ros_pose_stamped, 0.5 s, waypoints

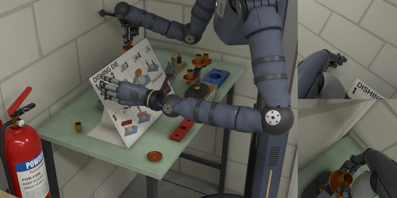R 443 -489 175, 0 0 -100, -30 -95 0, 23, tips 16 28 124, 24 65 126, 6 67 125, -9 40 58, -22 39 53. L 477 132 303, 36 -91 -18, -90 -29 -32, 96, tips 15 12 123, 21 -106 124, 4 -106 125, -13 -107 122, -28 -104 102. Base. Camera 446 1399 989, -4 -86 -51, -100 6 -2
right_pose: {position: {x: 0.4430, y: -0.4891, z: 0.1751}, orientation: {x: 0.989, y: -0.150, z: 0.002, w: 0.002}}
right_gripper: {position: 0.0234}
right_thumb: {thumb_x: 0.0161, thumb_y: 0.0277, thumb_z: 0.1240}
right_index: {index_x: 0.0244, index_y: 0.0653, index_z: 0.1256}
right_middle: {middle_x: 0.0060, middle_y: 0.0670, middle_z: 0.1254}
right_ring: {ring_x: -0.0093, ring_y: 0.0395, ring_z: 0.0582}
right_little: {little_x: -0.0215, little_y: 0.0393, little_z: 0.0530}
left_pose: {position: {x: 0.4771, y: 0.1323, z: 0.3028}, orientation: {x: 0.558, y: -0.530, z: 0.580, w: 0.268}}
left_gripper: {position: 0.0960}
left_thumb: {thumb_x: 0.0150, thumb_y: 0.0120, thumb_z: 0.1231}
left_index: {index_x: 0.0211, index_y: -0.1056, index_z: 0.1242}
left_middle: {middle_x: 0.0040, middle_y: -0.1062, middle_z: 0.1253}
left_ring: {ring_x: -0.0126, ring_y: -0.1069, ring_z: 0.1215}
left_little: {little_x: -0.0281, little_y: -0.1044, little_z: 0.1022}
base: {forward: 0.0000, left: 0.0000, turn_left: 0.000}

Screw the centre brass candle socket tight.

right_pose: {position: {x: 0.4430, y: -0.4888, z: 0.1749}, orientation: {x: 0.993, y: -0.115, z: 0.001, w: 0.002}}
right_gripper: {position: 0.0284}
right_thumb: {thumb_x: 0.0162, thumb_y: 0.0250, thumb_z: 0.1240}
right_index: {index_x: 0.0242, index_y: 0.0670, index_z: 0.1254}
right_middle: {middle_x: 0.0060, middle_y: 0.0693, middle_z: 0.1254}
right_ring: {ring_x: -0.0094, ring_y: 0.0395, ring_z: 0.0584}
right_little: {little_x: -0.0207, little_y: 0.0395, little_z: 0.0529}
left_pose: {position: {x: 0.4764, y: 0.1329, z: 0.3031}, orientation: {x: 0.557, y: -0.530, z: 0.580, w: 0.268}}
